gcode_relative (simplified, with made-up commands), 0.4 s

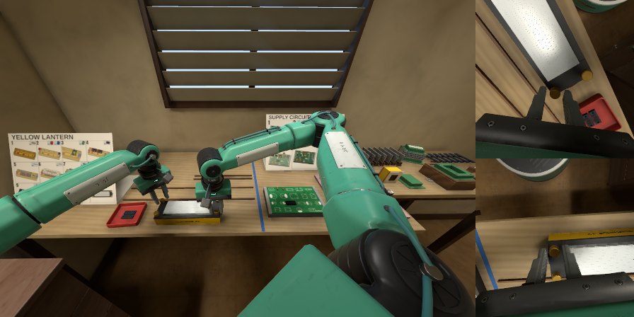R 466 -217 72, 0 0 -100, 50 87 0, 25. L 640 -75 73, 0 0 -100, -20 98 0, 28. Base. Camera 126 -55 547, 66 -50 -56, -61 -80 0

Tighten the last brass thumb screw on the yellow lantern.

T1 G91 G1 X-0.1 Y0.0 Z-1.8 A0.0 B0.1 C7.9 S25.2
T2 G91 G1 X-0.6 Y0.3 Z-1.7 A-0.3 B-0.2 C8.3 S28.1
